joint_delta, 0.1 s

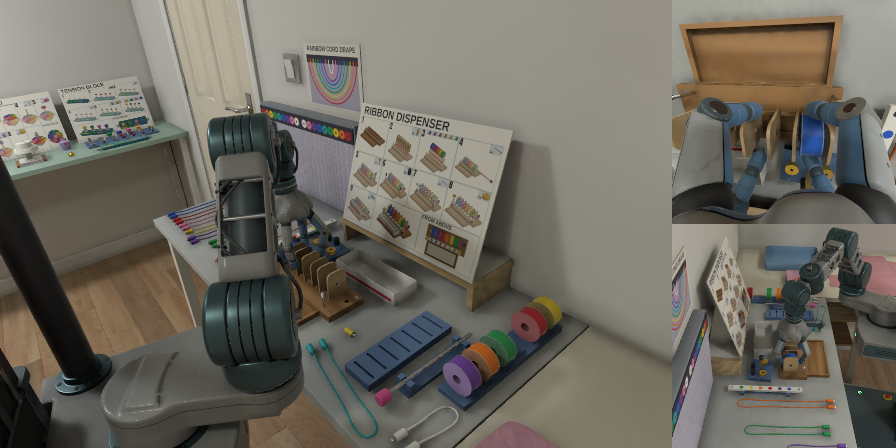R joints 21 -90 38 77 14 71 -1, 406 335 63, 4 -13 -99, 54 83 -9, 83, tips 0 -50 157, 52 0 157, 0 51 157, -49 0 157. Torso joints 496. Base. Camera 157 -544 605, 33 82 -46, 91 -41 -9

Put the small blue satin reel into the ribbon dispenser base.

R506499501501487495508498t500500500i498500500m500498500r499500500 B500500500
